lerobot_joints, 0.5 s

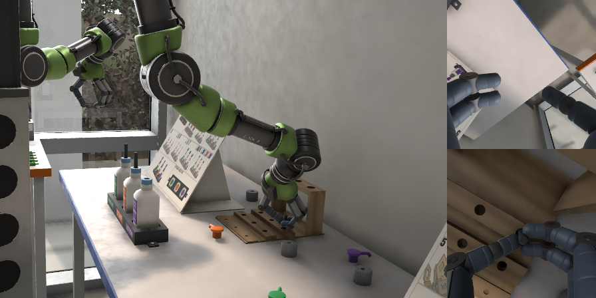R joints 24 8 62 42 -85 34, 504 -300 28, 35 7 -93, 24 -97 2, 0, tips 0 -9 129, 12 10 131, -12 6 129. L joints 18 -7 118 -42 -107 -102, 367 385 243, 0 0 -100, -34 94 0, 45, tips 0 32 130, 12 -31 131, -12 -31 131. Torso joints 817. Base. Camera -479 -1051 464, 69 69 -20, 71 -70 5
{"right_j1.pos": 24.4, "right_j2.pos": 7.6, "right_j3.pos": 62.2, "right_j4.pos": 42.0, "right_j5.pos": -84.7, "right_j6.pos": 34.2, "right_grip.pos": 0, "right_thumb_x.pos": 0.0, "right_thumb_y.pos": -9.0, "right_thumb_z.pos": 128.9, "right_index_x.pos": 11.5, "right_index_y.pos": 10.2, "right_index_z.pos": 131.4, "right_middle_x.pos": -11.5, "right_middle_y.pos": 5.9, "right_middle_z.pos": 128.9, "left_j1.pos": 17.6, "left_j2.pos": -7.1, "left_j3.pos": 117.7, "left_j4.pos": -42.1, "left_j5.pos": -107.1, "left_j6.pos": -101.9, "left_grip.pos": 36, "left_thumb_x.pos": 0.0, "left_thumb_y.pos": 31.7, "left_thumb_z.pos": 129.5, "left_index_x.pos": 11.5, "left_index_y.pos": -30.8, "left_index_z.pos": 130.8, "left_middle_x.pos": -11.5, "left_middle_y.pos": -30.8, "left_middle_z.pos": 130.8, "t1.pos": 816.6, "forward.pos": 0.0, "left.pos": 0.0, "turn_left.pos": 0.0}

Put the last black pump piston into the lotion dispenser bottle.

{"right_j1.pos": 23.1, "right_j2.pos": 5.1, "right_j3.pos": 71.4, "right_j4.pos": 40.5, "right_j5.pos": -90.7, "right_j6.pos": 41.6, "right_grip.pos": 0, "right_thumb_x.pos": 0.0, "right_thumb_y.pos": -5.1, "right_thumb_z.pos": 126.8, "right_index_x.pos": 11.5, "right_index_y.pos": 5.4, "right_index_z.pos": 128.8, "right_middle_x.pos": -11.5, "right_middle_y.pos": 5.6, "right_middle_z.pos": 128.6, "left_j1.pos": 17.6, "left_j2.pos": -7.1, "left_j3.pos": 117.7, "left_j4.pos": -42.1, "left_j5.pos": -107.1, "left_j6.pos": -102.0, "left_grip.pos": 36, "left_thumb_x.pos": 0.0, "left_thumb_y.pos": 31.9, "left_thumb_z.pos": 129.1, "left_index_x.pos": 11.5, "left_index_y.pos": -30.8, "left_index_z.pos": 130.1, "left_middle_x.pos": -11.5, "left_middle_y.pos": -30.8, "left_middle_z.pos": 130.1, "t1.pos": 816.7, "forward.pos": 0.0, "left.pos": -0.1, "turn_left.pos": 0.0}
